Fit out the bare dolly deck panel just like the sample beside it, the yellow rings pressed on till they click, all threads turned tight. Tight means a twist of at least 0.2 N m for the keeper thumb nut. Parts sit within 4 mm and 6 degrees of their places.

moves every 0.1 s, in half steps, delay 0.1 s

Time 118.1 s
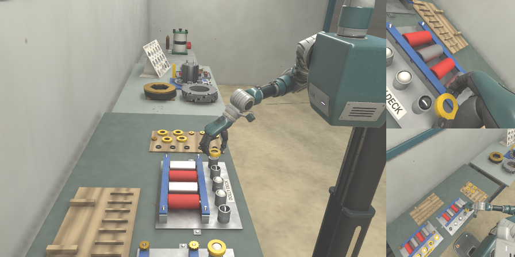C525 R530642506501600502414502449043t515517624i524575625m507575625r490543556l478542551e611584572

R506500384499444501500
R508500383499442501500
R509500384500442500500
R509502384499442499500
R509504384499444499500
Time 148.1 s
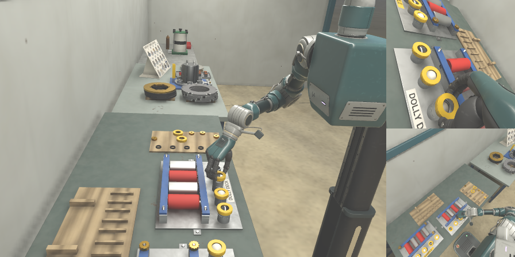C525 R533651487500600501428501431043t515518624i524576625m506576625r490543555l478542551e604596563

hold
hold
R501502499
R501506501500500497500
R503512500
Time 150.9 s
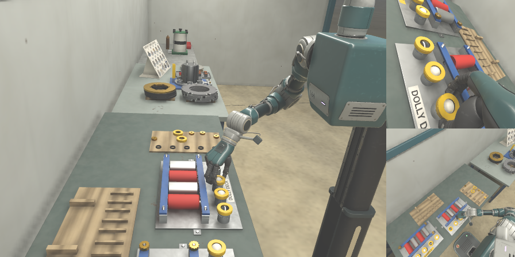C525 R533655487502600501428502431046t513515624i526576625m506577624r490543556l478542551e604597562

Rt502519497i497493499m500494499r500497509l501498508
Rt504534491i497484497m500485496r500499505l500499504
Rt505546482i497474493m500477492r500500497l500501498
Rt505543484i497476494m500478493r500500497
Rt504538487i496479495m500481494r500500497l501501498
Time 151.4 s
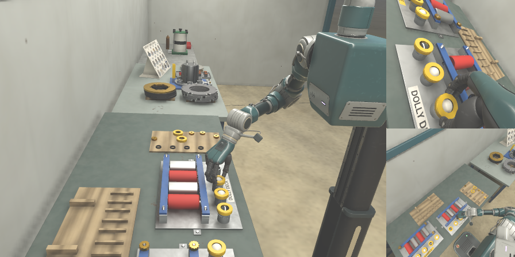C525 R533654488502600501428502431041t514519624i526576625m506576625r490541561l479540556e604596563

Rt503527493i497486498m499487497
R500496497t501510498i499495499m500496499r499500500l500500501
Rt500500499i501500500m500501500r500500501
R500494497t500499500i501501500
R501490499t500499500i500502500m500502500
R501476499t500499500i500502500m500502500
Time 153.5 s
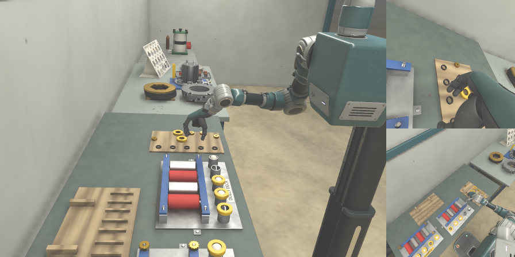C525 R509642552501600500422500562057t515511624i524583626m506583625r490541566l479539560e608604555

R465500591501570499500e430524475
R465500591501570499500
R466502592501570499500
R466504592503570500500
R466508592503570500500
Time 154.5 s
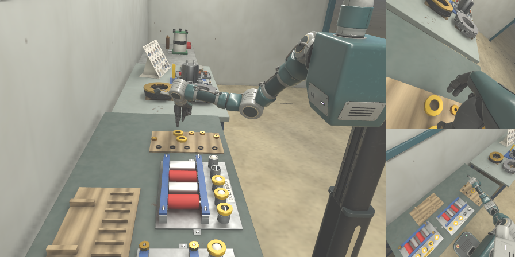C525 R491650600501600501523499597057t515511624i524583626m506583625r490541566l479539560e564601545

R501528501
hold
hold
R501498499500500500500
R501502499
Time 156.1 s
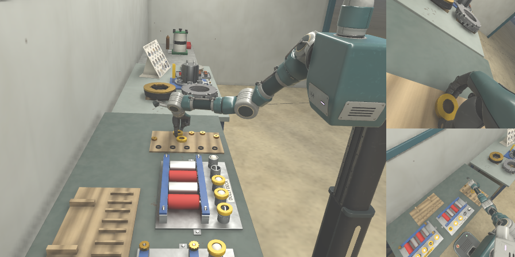C525 R491664601501600501523498597047t515515624i524577626m507577625r490541566l479539560e561601542

Rt501522496i499490498m499490497
R503496497r500500497l501500497
R503476497t502522496i499489499m500489498r500500497l501501498
R506452495500498500500l501501498e512498516
R512426478500488500500i499488498r500500497l500500498e538508522
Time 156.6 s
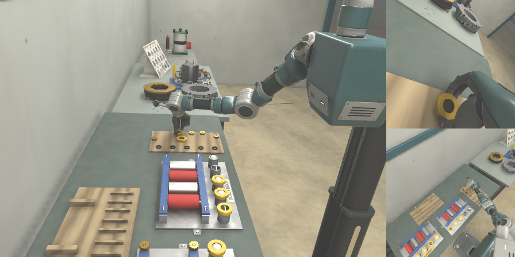C525 R491659600501600501523499597043t515518624i524576625m506576625r490541561l479540555e563602543

R521414458500474500500t501521496l500500498e562518522
R530424433500454500500r500501497l500500498e586524521
R539444414500438500500e601520523
R546466402500430500500r500501498l500501498
R547480398499428499500
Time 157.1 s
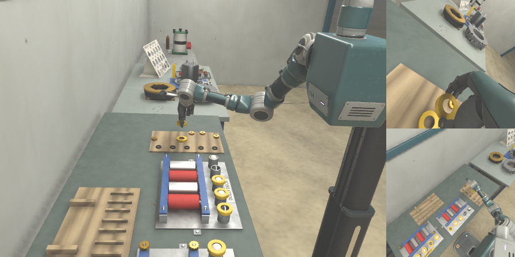C525 R499643582501600502479498598043t515517624i524575625m506575625r490541558l478541552e586607549

R546492397499430499500r500501498
R544498395500430500500e593488523
R546500394499428501500e587478528
R547498395497428500500e577470529
R546500397499430499500e566464529
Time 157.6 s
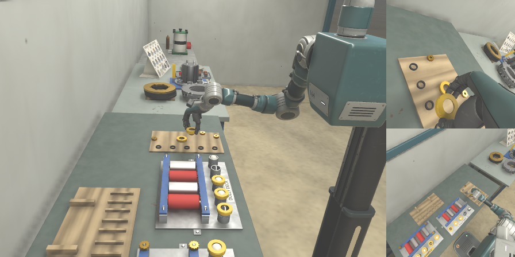C525 R511642554501600502424499565043t515517624i524575625m506575625r490542556l478541551e610604555

R546500397500430500500e556458533
R546500397499428501500
R546502394497428500500
R544504395497430500500
R544508395499432499500
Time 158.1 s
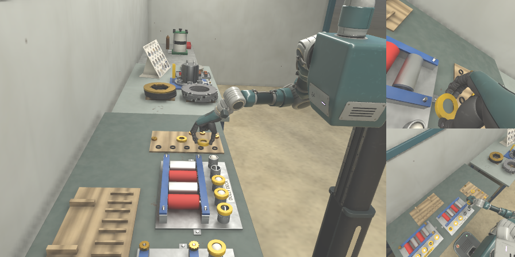C525 R523642527501600502400501506043t515517624i524575625m506575625r490542556l478541551e620593563

R544518398500438500500
R541526406499450501500
R528534433497470500500
R514538462
R505526485
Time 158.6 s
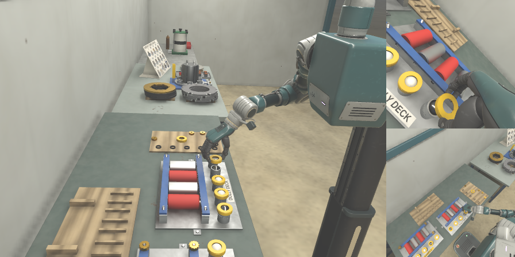C525 R531648508501600502405501470043t515517624i524575625m506575625r490542556l478541551e619593564

R503510494
hold
hold
Rt503522495r500501500
hold
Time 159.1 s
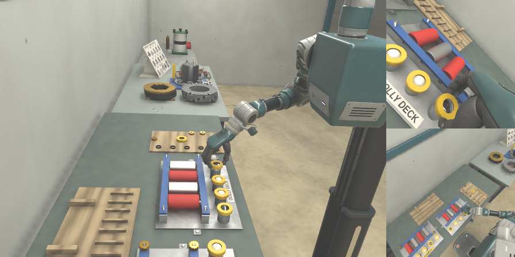C525 R532651507501600501405501470043t515517624i524575625m506575625r490543556l478541551e619593563

R499498499
R497500500
hold
hold
hold
R503500497501500501500
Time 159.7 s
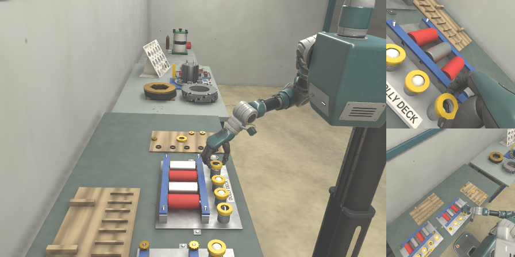C525 R531651507501600501405501470043t516517624i524575625m506575625r490543556l478541551e619593563

R504504499
R503508500t501522495i498489498m500490497
R501514499
R500516497
R500514497
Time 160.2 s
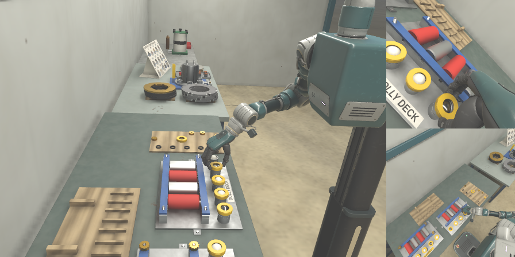C525 R531654507500600502405501470043t516517624i524575625m506575625r490543556l478541551e620594562

R500508497
hold
R501500499
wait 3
R500502497t502536489i498482496m500483494
R500506497t505552477i497472492m499474490
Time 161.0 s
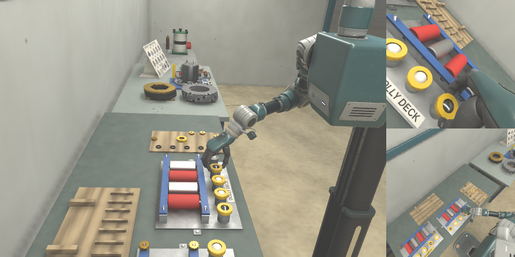C525 R531655507500600502405501470043t515518624i524575625m506575625r490543556l478541551e620595561

R501510499t506554474i497471491m499473489
R501516499t507555472i497470490m499472488
R501522499
R501528499i496470490
R501532499
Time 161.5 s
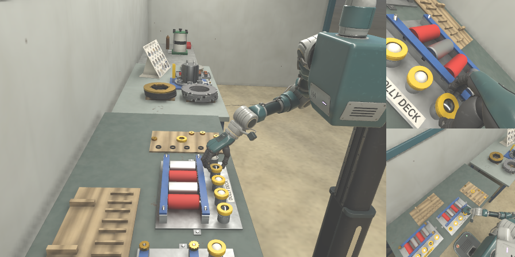C525 R531656507499600501405500470041t514518624i525574625m506574624r490543556l478541551e620595561

R501532499
R503532500
R503528500t506545483i498478494m500480493
R503518500t502517497i499493499m500493499
R503506500t501500500i500501500m500500501
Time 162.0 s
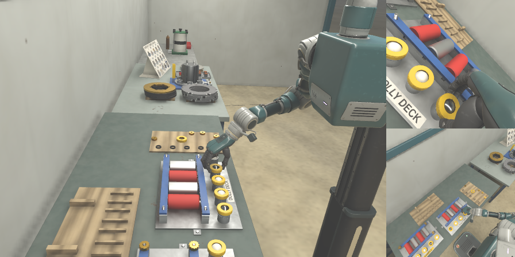C525 R531656507499600502405500470042t513517624i525573625m505573623r490543556l478541551e620596561

R503494500t500499500i499502500m500501500
R503482500m500501500
Rt502507500m501500501r500497510l501498508
R503492497t503522497i499492499m501493499r500497508l501498507
R503496497t505539489i498482497m500484496r500499504l501499503
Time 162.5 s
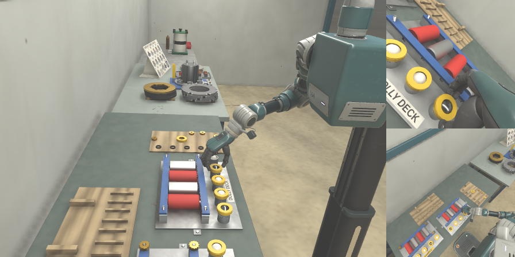C525 R531654507500600502405501470045t514516624i524577625m506576625r490541561l479540556e620594562

Rt507553476i497471492m499474490r500500497l500500498
Rt506548480i497473493m499476491
Rt506542484i498478495m500480493r500500497l501501498
Rt504524492i499490498m501489496l501500499
R501506499t501505499i500499500m501497499r500500501
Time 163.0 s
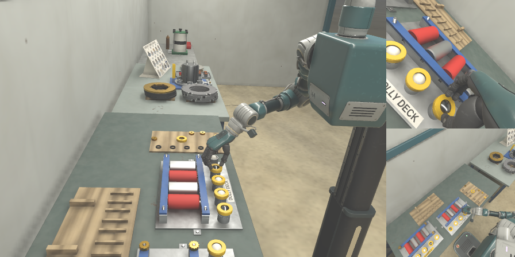C525 R531653507500600502405500470031t514525623i524571625m505573625r490540560l479540554e620594562

R501504499t499494501i500505501m500501500l500500501
R502504496t499493501i500506501m500502500
R502506496t500492501i500507501m500503500
R503512497t500492500i500505500m500504500
R504516499t501488500i500506500m500506500r500500501l500499501
R506518500t503497501i500496500m501498501r500500505l500499504
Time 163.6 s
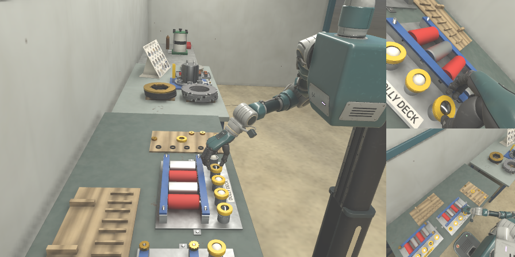C525 R531653507500600502405500470042t512522623i524579625m505578625r490540562l479540556e620594562

Rt503501501i500497500m501498500r500500504
R506516500t504508500i499493499m501494499r500501501l500500501
Rt504515498i499492499m500493498r500500497l501500497
Rt504515497m500493498
R501514499t503509499i500495499m500497499r500500497
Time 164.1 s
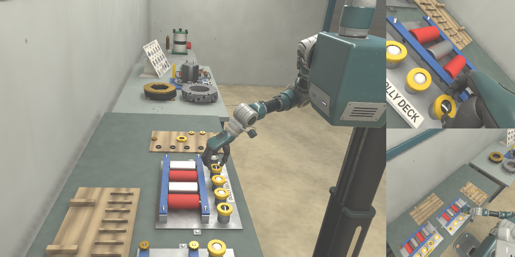C525 R532653507500600502405501470035t512525623i524575625m506574624r491540563l479539557e620594562

R501512499t503503500i500498499m500499500r500500497l500501498
Rr499501498l500501499
Rt503504500i499497500m500498500
R501510499r500501500
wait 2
R501510499t503505500
R501508499
hold
Rr499500499l500501499
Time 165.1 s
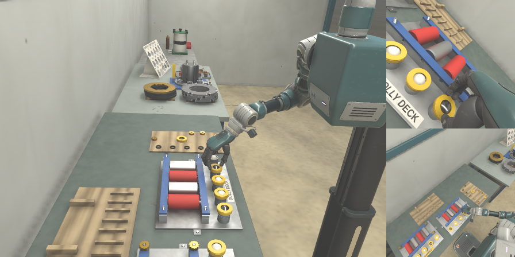C525 R531653507500600502405501470035t513524624i524574625m506574625r490542560l479541554e620594562

Rr499501498
Rt502503500i500498500m500499500
Rt502502500i500499500
Rm500500501r500500501
R501508499t503501500l501499501
Rt502498501i500501500m500501501r500500502l500500502
R501506499t502494501i500503500m500504500r500500503l500500502
R501504499t502491501i500504500m500506500r500501503l500500502
R503500497t502490501i500504500r500500502
R503484497t503489500r500500502l500500502
R500468506t502492500i500501500m500499500
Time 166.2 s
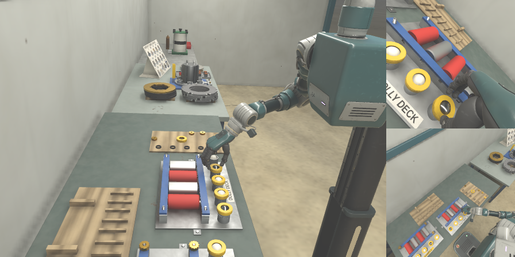C525 R531652507501600502405501470047t514517625i524579625m506579625r490542563l478540557e620594563

R483456535500506500500t500494500i500504500m500503500
R470458564500514500500t499497500r500499501l500499501
R462470582500524500500
R459484588500532500500r500499501l501499501
R459492588500536500500t500501500m500501500r500499501
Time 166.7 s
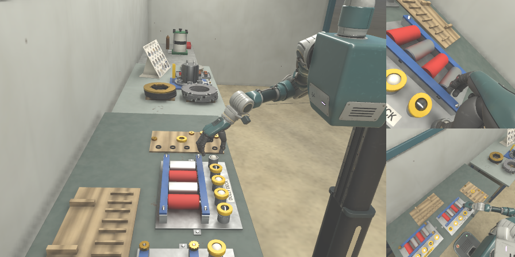C525 R525643521501600501402501482057t515510624i524583625m506582625r490541565l478539559e618586569

R458496586500538500500
R458498586503538500500
R458498589503536500500e483506499
R458498589501536501500e479506501
R459500588501538501500
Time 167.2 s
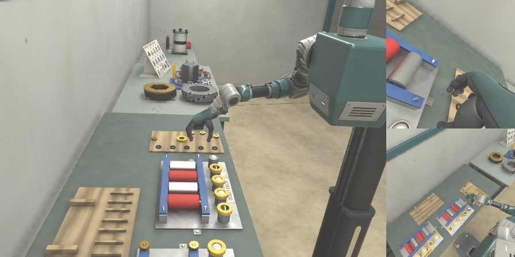C525 R512642548501600501402501520057t515511624i524583625m506583625r490540566l479539559e614588568

R459502588500538500500
R459502588500536500500
R459506588503536500500
R461516586503536500500
R462530579501534501500
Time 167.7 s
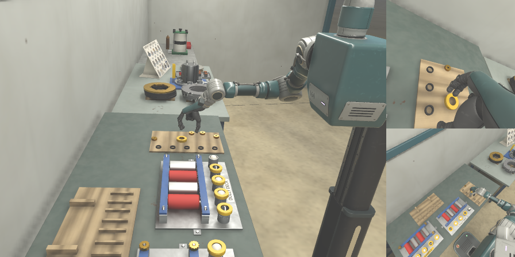C525 R501644573501600501415501552057t515511624i524583625m506583625r490540566l479539559e604593566

R468542571501528501500
R480546546501516501500
R492544518500506500500
R500526503
hold
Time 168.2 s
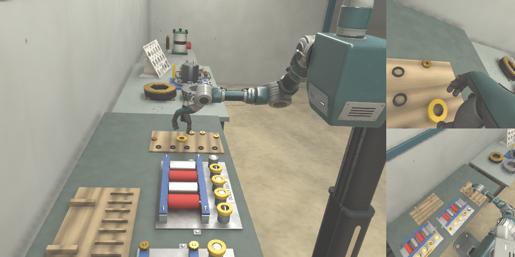C525 R496654584502600501423501563057t515511624i524583625m506583625r490540566l479539559e597598562

hold
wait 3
R503498497
R506498497
hold
hold
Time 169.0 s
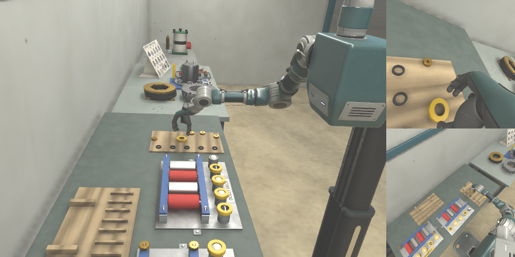C525 R496654584501600501422500563057t515511624i524583625m506583625r490540566l479539559e597598562

hold
R500512497
R500526497
R501534499
R503534500t500503500i500497500m500497500
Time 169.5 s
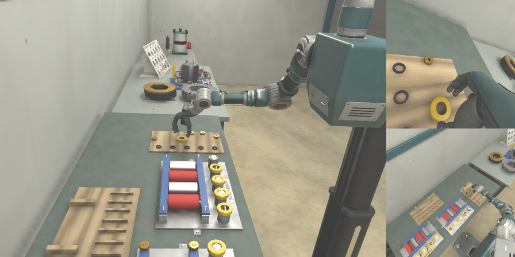C525 R496658584501600501422501563057t515511624i524583625m506583625r490540566l479539559e597599560

R503528497t500505500i500495500m500495500
R502518496t500505500i500495500m500495500
R501506499t500504500i500495500m500495500
Rt500504500i500495500m500495500
Rt500502500i500499500m500499500
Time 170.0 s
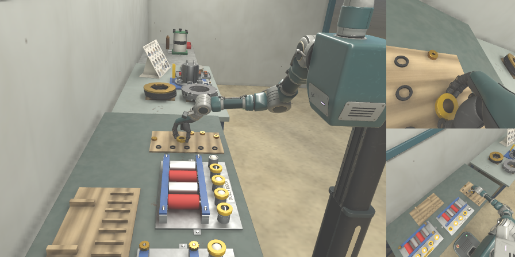C525 R496664584501600501422500563046t515516624i524577625m506577625r490540566l479539559e596601559

Rt501511499i499496500m500496499r500500498l500500498
Rt501520497i499492499m500493498r500500497
Rt501522495i499490498m500491497r500500497l501500497
R501496499t501522495i499487498m500488497r500500497
R503478497r500500497l501501498e501488510
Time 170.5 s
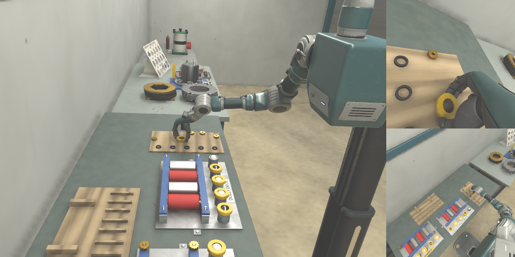C525 R496664584501600501422500563043t515518624i524576626m506576625r490540562l479539556e596601559

R503454494r500500497l501500498e506480519
R510430482501490501500t502522495r500500497l500500498
R522418465500480500500
R534426449500472500500r500501497l500500498
R542446433500466500500
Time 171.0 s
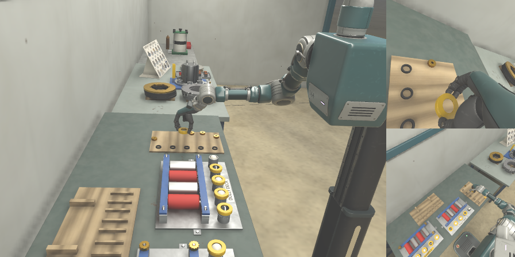C525 R501646575501600502413500550043t515518624i524576626m506576625r490540558l479539553e603593566

R546466424500462500500
R548476419499462499500r500501499l500501499
R551488417499462499500
R551494417500462500500
R552500418500462500500r499501499l500501499
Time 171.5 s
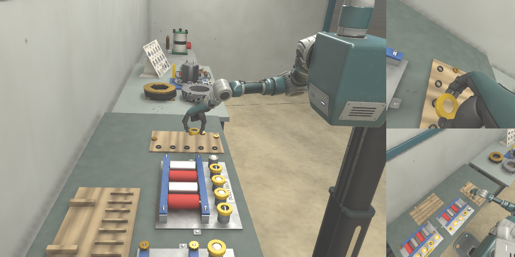C525 R512642556501600502402500520043t515518624i524576626m506576625r490541557l478540552e616585570

R551500420499462499500
R549504418499462499500e522470512
R549508418500464500500e520474509
R551516417500466500500
R548524422499470499500
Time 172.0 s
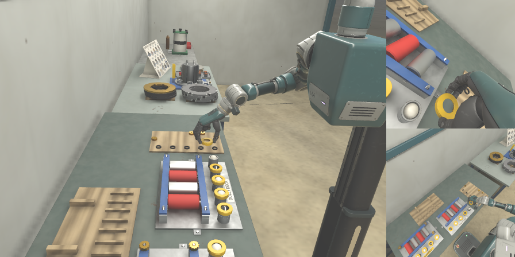C525 R526644535501600502401501486043t515518624i524576626m506576625r490542556l478541551e623580571

R533534444497480500500
R518536469
R506524486
hold
hold
